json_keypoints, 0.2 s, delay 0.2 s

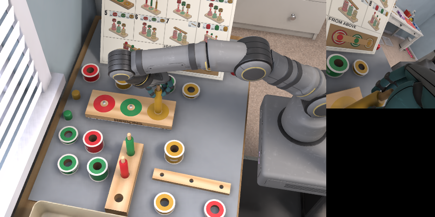R 496 24 896, 1 -1 -100, -84 -54 0, 16, tips 12 24 104, 21 55 106, 5 51 105. Base. Camera 385 718 1848, 8 -56 -83, -99 -16 2
{"arm": {"points": [495.7, 24.9, 1016.1, 511.6, 33.7, 896.2, 481.3, 14.3, 896.1], "thumb": [12.0, 24.4, 104.5], "index": [20.7, 54.9, 105.8], "middle": [4.7, 51.0, 104.6]}, "base": [0.0, 0.0, 0.000]}

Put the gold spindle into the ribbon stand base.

{"arm": {"points": [498.3, 21.0, 1015.8, 508.8, 43.7, 895.8, 488.5, -1.5, 895.8], "thumb": [12.9, 17.5, 104.4], "index": [20.2, 61.2, 105.7], "middle": [5.0, 60.5, 104.9]}, "base": [0.1, 0.0, 0.000]}
